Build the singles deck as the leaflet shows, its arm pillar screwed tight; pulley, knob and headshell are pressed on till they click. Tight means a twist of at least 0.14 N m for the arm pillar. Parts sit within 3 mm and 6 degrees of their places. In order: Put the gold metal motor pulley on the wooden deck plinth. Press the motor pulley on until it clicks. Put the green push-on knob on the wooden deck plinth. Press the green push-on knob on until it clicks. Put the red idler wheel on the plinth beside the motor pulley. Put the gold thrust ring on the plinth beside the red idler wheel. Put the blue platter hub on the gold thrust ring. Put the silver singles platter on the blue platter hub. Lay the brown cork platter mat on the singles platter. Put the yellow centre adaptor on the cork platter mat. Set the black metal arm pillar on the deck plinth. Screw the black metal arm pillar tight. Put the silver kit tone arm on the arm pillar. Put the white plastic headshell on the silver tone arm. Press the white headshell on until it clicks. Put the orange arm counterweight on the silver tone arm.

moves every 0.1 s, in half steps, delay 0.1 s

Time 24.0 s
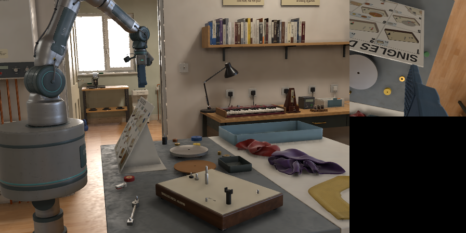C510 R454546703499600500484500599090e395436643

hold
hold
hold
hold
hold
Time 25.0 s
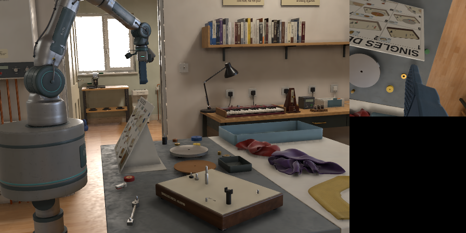C510 R457541702499600501487499599066e396436642

R589472455504526500474
R603492451504528500500
R610510450505528498500
R609520447505528498500
R605534447506526496500
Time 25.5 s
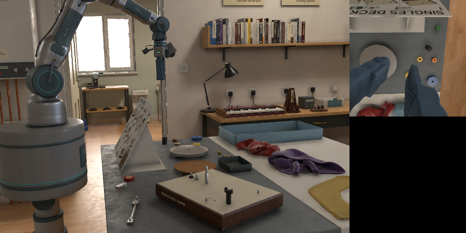C510 R482538691499600505511495599027e406439639

R601544450504526496500
R597554453504524496500
R596562456504522497500
R591572456504520497500
R586578458504520496500
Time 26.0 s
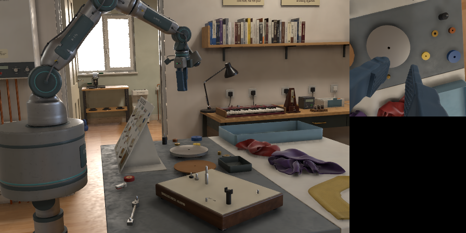C510 R508551678502600509532491594027e424449638

R580584462504520496500
R574588463503518495500
R570596468502516496500
R564600470502516496500
R559604471502514496500
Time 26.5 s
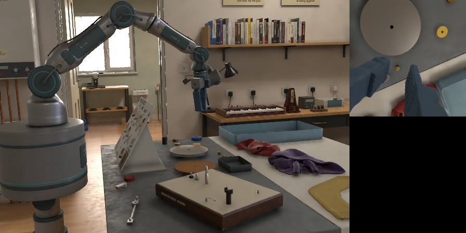C510 R528575669505599512547488587027e442465637

R553606475503512495500
R546606480503512495500
R538602483502510496500
R526590488502506496500
R518578491502504496500
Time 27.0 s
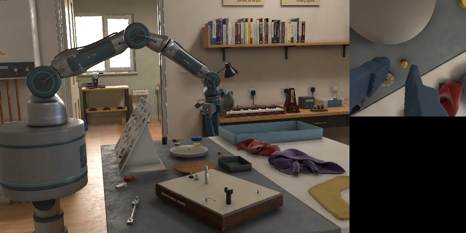C510 R541602663507599513556485582027e456486635

R509558496
R504544497499502497500
R500522500
hold
hold
